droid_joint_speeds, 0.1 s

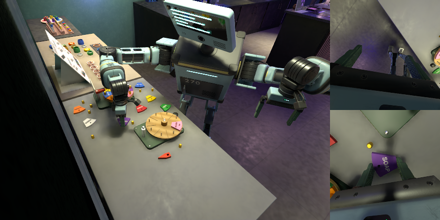R joints 130 60 -97 106 -87 88 -69, 504 -326 60, 0 0 -100, 90 43 0, 55. L joints 152 59 -89 104 -68 111 -131, 457 328 266, 0 0 -100, 0 -100 0, 110. Torso joints 324. Base. Camera 1098 77 740, -73 -22 -65, -32 94 5

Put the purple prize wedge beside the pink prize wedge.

[0.04, -0.17, 0.11, 0.39, 0.12, 0.08, 1.26, 0.60, 0.00, 0.00, 0.00, -0.01, 0.00, 0.00, 0.00, 0.00, 0.000, 0.000, 0.000, 0.00]
